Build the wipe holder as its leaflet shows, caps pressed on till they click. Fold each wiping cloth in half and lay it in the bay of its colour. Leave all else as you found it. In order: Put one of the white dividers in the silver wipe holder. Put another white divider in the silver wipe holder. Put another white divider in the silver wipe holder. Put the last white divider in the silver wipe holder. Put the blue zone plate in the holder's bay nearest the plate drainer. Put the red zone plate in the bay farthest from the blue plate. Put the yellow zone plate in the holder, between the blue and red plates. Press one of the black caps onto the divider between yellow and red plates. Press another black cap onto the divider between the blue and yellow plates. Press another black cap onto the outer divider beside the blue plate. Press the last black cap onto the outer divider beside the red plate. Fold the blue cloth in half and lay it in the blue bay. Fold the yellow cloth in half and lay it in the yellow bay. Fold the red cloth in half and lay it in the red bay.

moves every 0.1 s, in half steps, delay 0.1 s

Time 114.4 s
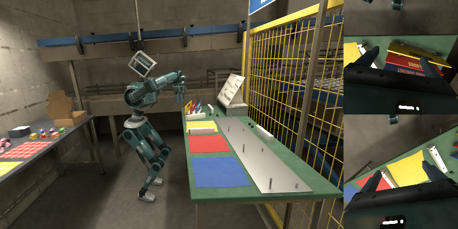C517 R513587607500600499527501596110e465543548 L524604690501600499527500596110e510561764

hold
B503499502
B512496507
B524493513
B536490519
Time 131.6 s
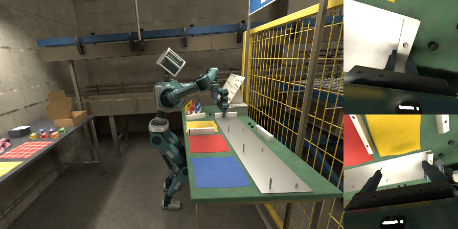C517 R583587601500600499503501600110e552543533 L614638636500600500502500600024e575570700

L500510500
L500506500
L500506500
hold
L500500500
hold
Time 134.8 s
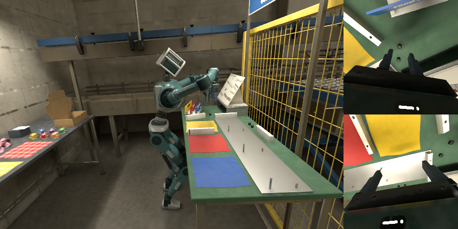C517 R583587601500600499503501600110e552543532 L584609675500600500575500567042e555559742

L467496561500536503500
L467496561501536501500
L466496559500536500500
L465496561500534500500
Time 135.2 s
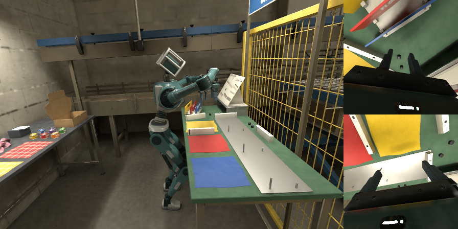C517 R583587601500600499503501600110e552543532 L577608689500600500590500543042e543562754

L465496561500534500500
L467496561500536500500
L467496561501536501500
L465496561500536503500
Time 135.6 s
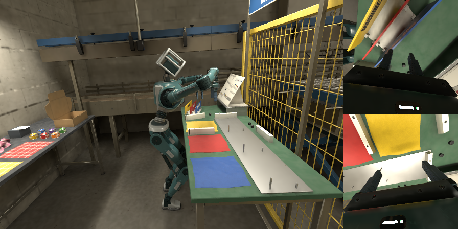C517 R583587601500600499503501600110e552543532 L570607703500600500598500517042e528566762

L465496561499536501500
L467496561500536500500
L470496555500534500500
L476498544500526500500
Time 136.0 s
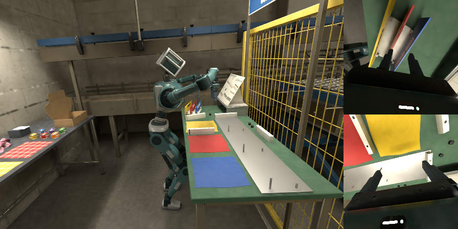C517 R583587601500600499503501600110e552543532 L562606716500600499599500490042e511570767

L484498530500516500500
L493500513500508500500
hold
L500500500
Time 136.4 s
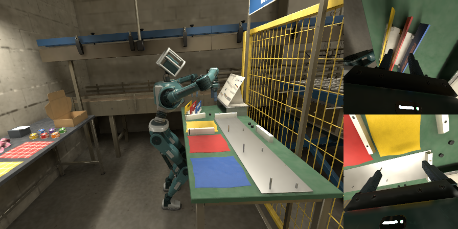C517 R583587601500600499503501600110e552543532 L559606722500600499598500479042e503572768

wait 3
R499502504501500501500
R496504513506500503500
R493506524510500504500
R491508534514498506500e506504506
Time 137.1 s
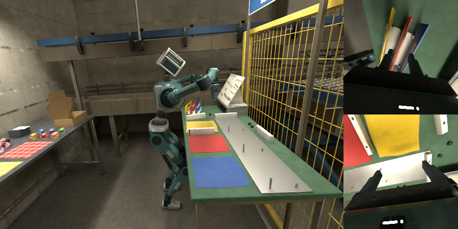C517 R583587602499600501503499600110e552543533 L559606722500600499598500479042e503572768

R487510544517498509500e506500508
R483512554521500513500e507500510
R479510564525502514500e511506511
R476508572530502516500e514510514
